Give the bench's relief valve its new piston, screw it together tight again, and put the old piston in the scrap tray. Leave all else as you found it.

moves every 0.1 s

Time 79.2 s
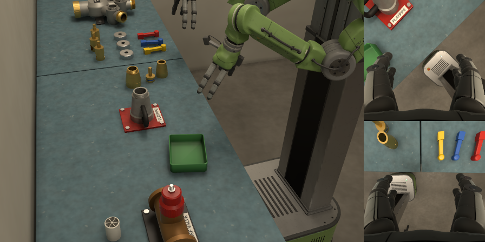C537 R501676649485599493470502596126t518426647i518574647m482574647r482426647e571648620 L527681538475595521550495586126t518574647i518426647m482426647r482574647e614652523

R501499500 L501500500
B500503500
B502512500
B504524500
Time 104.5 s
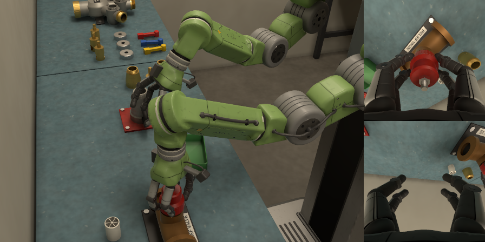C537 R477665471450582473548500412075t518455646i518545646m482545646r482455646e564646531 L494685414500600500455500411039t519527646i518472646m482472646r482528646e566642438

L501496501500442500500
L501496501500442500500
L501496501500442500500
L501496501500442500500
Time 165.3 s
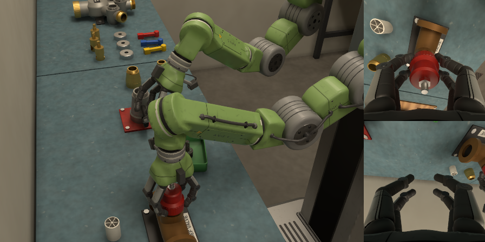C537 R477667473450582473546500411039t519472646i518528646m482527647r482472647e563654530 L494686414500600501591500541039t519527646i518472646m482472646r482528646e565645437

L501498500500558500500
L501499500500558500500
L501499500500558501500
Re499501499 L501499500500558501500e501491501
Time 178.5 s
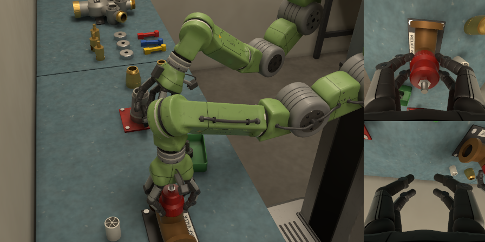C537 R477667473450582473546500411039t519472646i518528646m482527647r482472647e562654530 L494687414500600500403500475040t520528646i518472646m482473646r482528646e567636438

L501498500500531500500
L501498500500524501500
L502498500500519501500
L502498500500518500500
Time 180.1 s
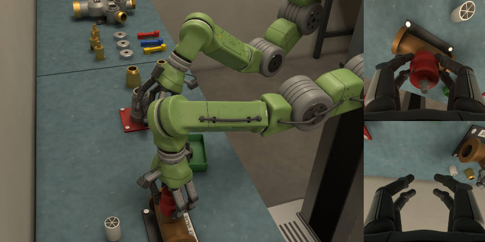C537 R477667473450582473546500411039t519472646i518528646m482527647r482472647e562654530 L495687414500600500435500576040t520528646i518472646m482473646r482528646e567632439

L501499501500518501500i501537484m501537484r501463484
L501499500500517500500i501537484m501537484r501463484
L501499500500517500500i501537484m501537484r501463484
L501499501500517500500i501537484m501537484r501463484
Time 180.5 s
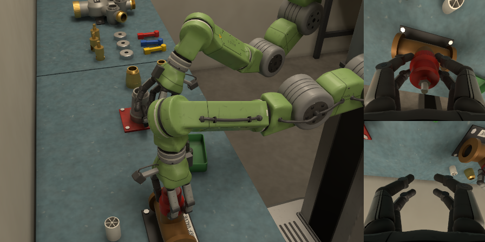C537 R477667473450582473546500411039t519472646i518528646m482527647r482472647e562654530 L495687414500600500456500590040t520528646i518472646m482473646r482528646e568631439

L501499501500518500500i501537484m501537484r501463484
L501499501500518500500i502537484m502537484r502463484
L501499501500517500500i502537484m502537484r502463484
L501499501500516500500i502537484m502537484r502463484
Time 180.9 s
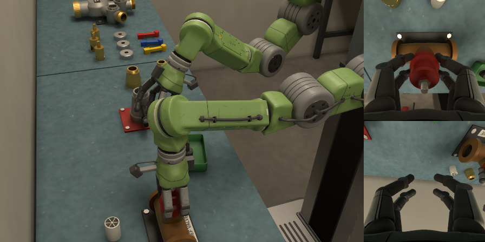C537 R477667473450582473546500411039t519472646i518528646m482527647r482472647e562654530 L495687414500600500480500598040t520528646i518472646m482473646r482528646e568630439

L501499501500511500500i502537484m502537484r502463484
Lt498474490i502537484m502537484r502463484
Li502537484m502537484r502463484
Li502537484m502537484r502463484
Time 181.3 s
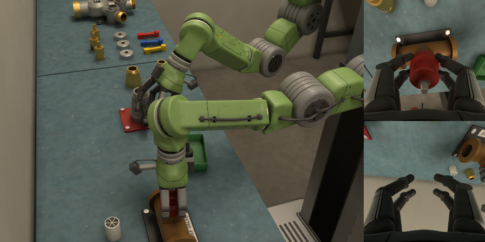C537 R477667473450582473546500411039t519472646i518528646m482527647r482472647e562654530 L494687414500600500489500599040t519528646i518472646m482473646r482528646e568630439

Li502537484m502537484r502463484
Li502537484m502537484r502463484
Li502537484m502537484r502463484
L501500501i502537484m502537484r502463484
Li502537484m502537484r502463484
Li502537484m502537484r502463484
Li502537484m502537484r502463484
Li502537484m502537484r502463484
L501499501500499500500t499486496i501520494m501520494r501480494
L501498501500498500500t500501500i500501500m500501500r500499500
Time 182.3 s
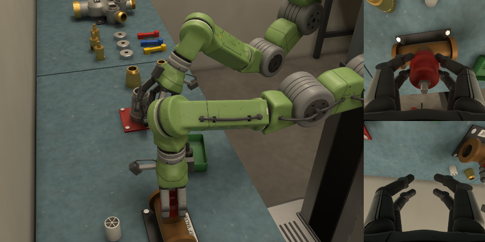C537 R477667473450582473546500411039t519472646i518528646m482527647r482472647e562654530 L494687414500600500489500599041t519528646i518472646m482472646r482528646e568630439

L501499501500498500500i500499500m500499500r500501500
Lt500501500i500499500m500499500r500501500
L501500501500493500500t500501500i500499500m500499500r500501500
L501500501500483500500t500502500i500498500m500499500r500502500
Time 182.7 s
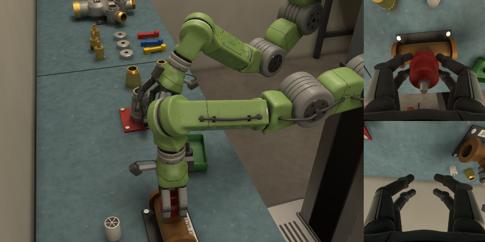C537 R477667473450582473546500411039t519472646i518528646m482527647r482472647e562654530 L494688414500600500481500598047t519531646i518469646m482469646r482530646e568630439

L501500501500470501500t500506500i500495500m500494500r500506500
L501499501500459501500i500494500
L501499500500452500500i500496500m500496500
L501498500500449500500
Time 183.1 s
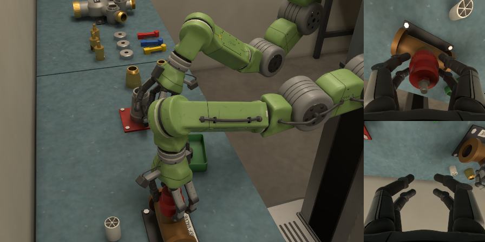C537 R477667473450582473546500411039t519472646i518528646m482527647r482472647e562654530 L494688414500600500430500571057t519536646i518464646m482464646r482536646e568633439

L501499500500449500500
L501499501500449500500
L501499501500449500500
L501499501500449500500
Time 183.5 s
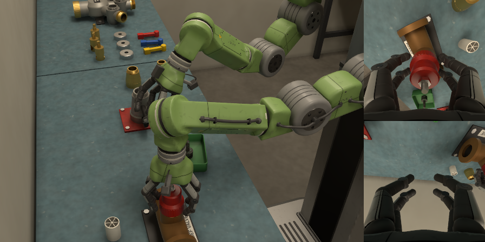C537 R477667473450582473546500411039t519472646i518528646m482527647r482472647e562654530 L495688414500600500400500507057t519537646i518463646m482464646r482536646e567635439

L501499501500449500500
L501499501500449500500
L501499500500449500500
L501499500500450500500
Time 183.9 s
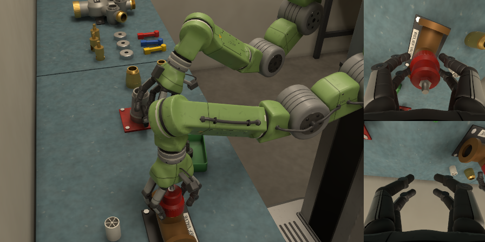C537 R477667473450582473546500411039t519472646i518528646m482527647r482472647e562654530 L494687414500600500421500439057t519537646i518463646m482464646r482536646e567638438

L501499500500450499500
L501500501500449499500
L501499501500452500500t499495500i500505500m500505500r500495500
L501499501500458500500
